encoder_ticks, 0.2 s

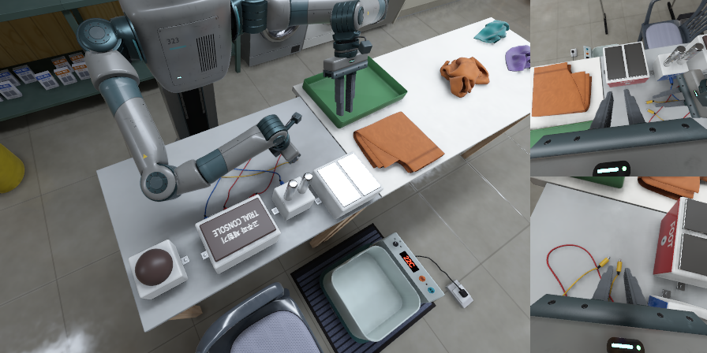R joints 67 5 -73 102 -108 81 -6, 493 200 55, -4 46 -89, 100 10 0, 26. L joints 95 72 -70 136 83 -93 -117, 511 354 251, 48 0 -88, 0 -100 0, 26. Torso joints 657. Camera 868 -197 849, -38 29 -88, 49 87 8
2807,2103,1220,3203,815,2967,1984,26,3133,2866,1249,3600,2992,988,719,26,657

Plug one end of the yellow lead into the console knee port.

2794,2095,1208,3187,800,2954,1975,26,3133,2867,1249,3600,2993,989,718,26,657
